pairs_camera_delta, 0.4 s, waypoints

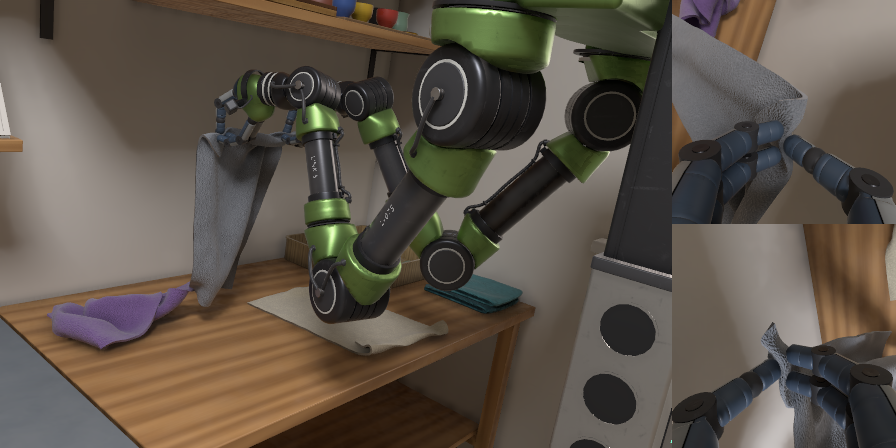R -101 -194 1310, -63 47 62, 31 88 -36, 2, tips 0 -11 144, 12 10 144, -12 8 144. L -219 -179 1180, -63 47 62, -57 -82 4, 0, tips 0 8 143, 12 -9 145, -12 -9 145. Base. Camera 533, 13 -96 -23

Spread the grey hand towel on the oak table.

R: position x=+1 y=+0 z=+1 rotation rx=+0.0 ry=+0.0 rz=+0.1 grip=-2 thumb thumb_x=+0 thumb_y=+16 thumb_z=-8 index index_x=+0 index_y=-12 index_z=-5 middle middle_x=+0 middle_y=-10 middle_z=-4 | L: position x=+1 y=-1 z=+1 rotation rx=+0.0 ry=-0.1 rz=+0.1 grip=-1 thumb thumb_x=+0 thumb_y=-15 thumb_z=-8 index index_x=+0 index_y=+12 index_z=-5 middle middle_x=+0 middle_y=+12 middle_z=-5 | base forward=+0 left=-68 turn_left=+0.1
